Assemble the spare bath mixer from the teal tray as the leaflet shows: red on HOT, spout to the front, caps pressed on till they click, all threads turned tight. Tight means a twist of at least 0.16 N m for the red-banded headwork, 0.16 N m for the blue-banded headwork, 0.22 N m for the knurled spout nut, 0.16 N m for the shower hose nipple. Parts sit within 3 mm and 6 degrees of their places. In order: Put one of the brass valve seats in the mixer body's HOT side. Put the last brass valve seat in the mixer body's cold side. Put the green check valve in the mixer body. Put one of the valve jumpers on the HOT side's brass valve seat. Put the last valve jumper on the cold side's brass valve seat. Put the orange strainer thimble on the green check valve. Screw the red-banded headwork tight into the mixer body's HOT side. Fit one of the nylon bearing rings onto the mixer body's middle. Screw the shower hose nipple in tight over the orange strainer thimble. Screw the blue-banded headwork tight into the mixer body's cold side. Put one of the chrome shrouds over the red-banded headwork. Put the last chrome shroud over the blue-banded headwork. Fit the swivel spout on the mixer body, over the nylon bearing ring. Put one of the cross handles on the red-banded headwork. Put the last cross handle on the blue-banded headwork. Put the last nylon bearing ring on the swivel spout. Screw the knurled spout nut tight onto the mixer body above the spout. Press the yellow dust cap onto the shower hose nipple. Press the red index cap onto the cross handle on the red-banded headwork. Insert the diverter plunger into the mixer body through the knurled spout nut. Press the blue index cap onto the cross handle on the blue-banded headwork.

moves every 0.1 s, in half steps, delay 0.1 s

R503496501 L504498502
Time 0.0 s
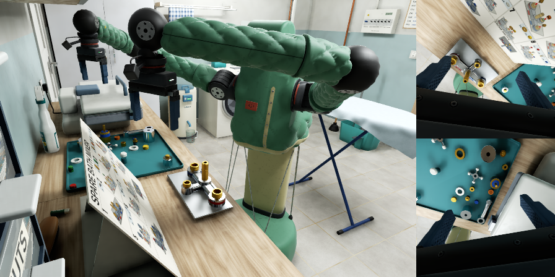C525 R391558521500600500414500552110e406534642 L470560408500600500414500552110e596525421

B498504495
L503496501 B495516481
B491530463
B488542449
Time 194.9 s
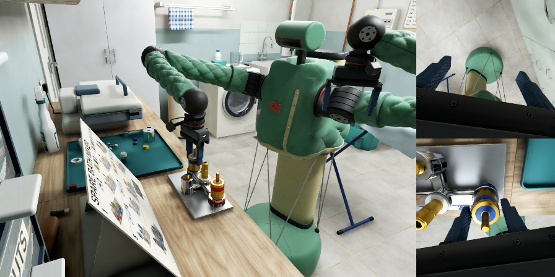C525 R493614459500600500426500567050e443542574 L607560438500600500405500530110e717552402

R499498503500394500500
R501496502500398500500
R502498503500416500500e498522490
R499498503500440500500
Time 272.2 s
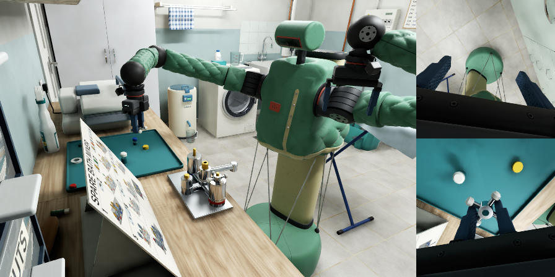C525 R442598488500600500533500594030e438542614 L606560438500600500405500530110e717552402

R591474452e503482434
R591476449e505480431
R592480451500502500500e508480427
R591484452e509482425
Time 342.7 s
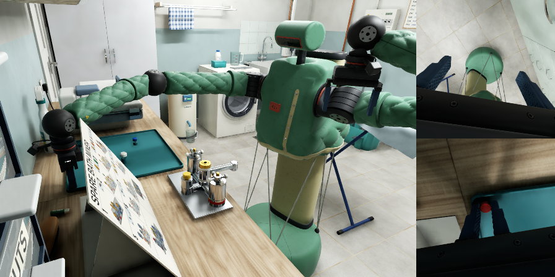C525 R393627439500600500450500586019e445563556 L606560437500600500405500530110e717552402

R499496520
R499500520
R500500514
R501500509
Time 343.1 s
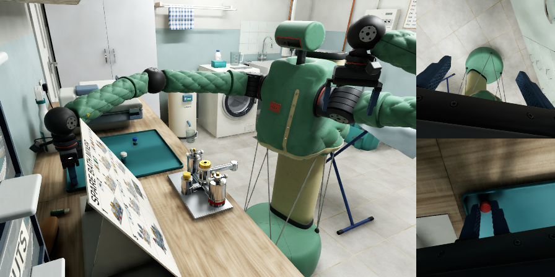C525 R392627443500600500450500586019e443563559 L607560438500600500405500530110e717552402

hold
R499498503500500500513
hold
hold
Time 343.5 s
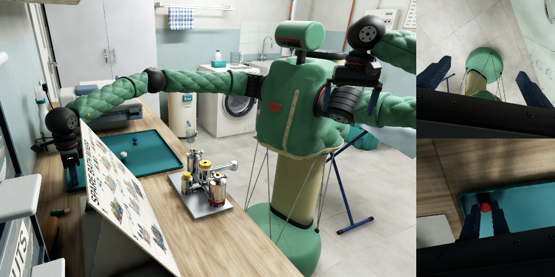C525 R392627443500600500450500586020e443563560 L607560438500600500405500530110e717552402

hold
hold
hold
R501502502
R501506502
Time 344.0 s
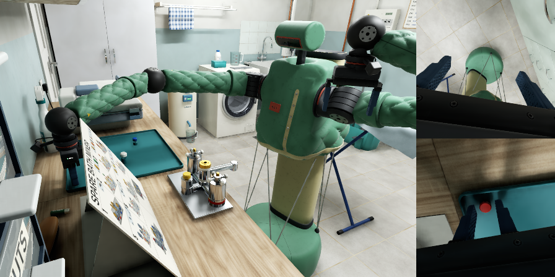C525 R392628443500600500450500586032e443563559 L607560438500600500405500530110e717552402

R499508503
R499506503
hold
hold
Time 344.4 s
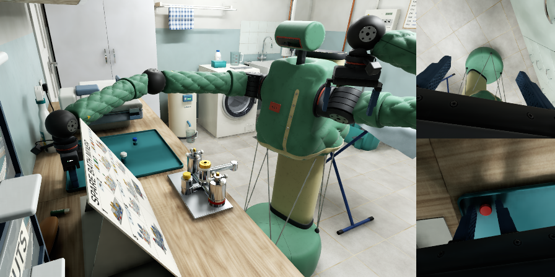C525 R392630443500600500450500586032e443564559 L606560438500600500405500530110e717552402

R502496503498500501468
hold
hold
hold
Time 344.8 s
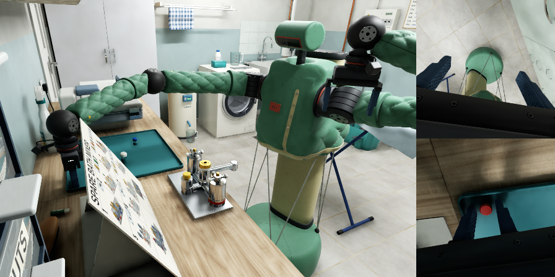C525 R392630443500600500449500586032e443564560 L607560438500600500405500530110e717552402

hold
hold
hold
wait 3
R501484504
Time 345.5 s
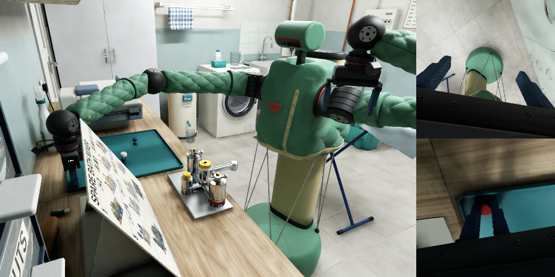C525 R392630443500600500450500586019e443564560 L607560438500600500405500530110e717552402

R502468510
R511448526
R521436544
R530432564
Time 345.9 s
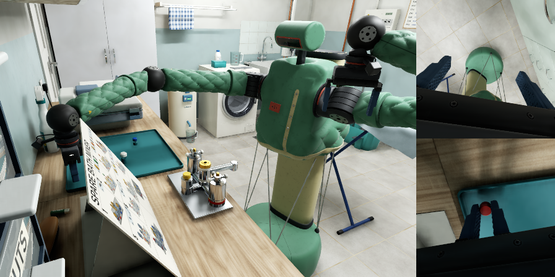C525 R394622446499600500450500586019e441558567 L606560437500600501405500530110e717552402

R542436575501500497500
R554442577
R565446572e491472572
R575450560e497470558
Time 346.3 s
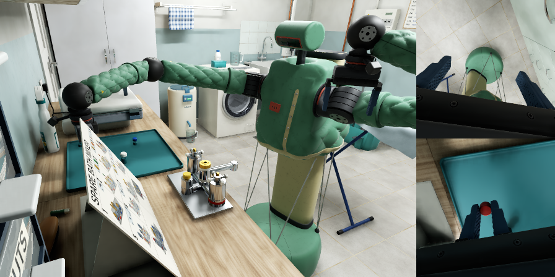C525 R404609461499600499450500586019e438551587 L607560438500600500405500530110e717552402

R586452547
R594458527502502499500
R601460508
R603466484501502497500
